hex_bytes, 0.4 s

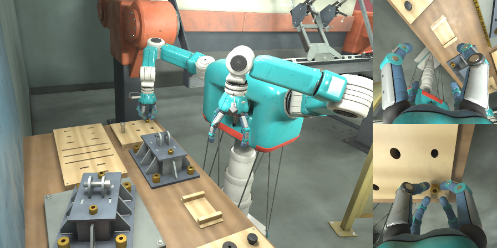R -152 587 1300, 0 100 0, 31 0 95, 32, tips 0 -23 123, 23 0 123, 0 23 123, -22 0 123. L 147 376 747, -1 100 0, -82 -1 -57, 108, tips 0 60 123, 61 0 124, 0 -61 123, -61 0 123. Base. Camera 616, 3 43 90, 100 -7 0

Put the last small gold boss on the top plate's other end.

8058038A1800800800BDF8008008008008008008008008008008008008008008008008008005628007A680274C8008008008B28008BF800804800800800
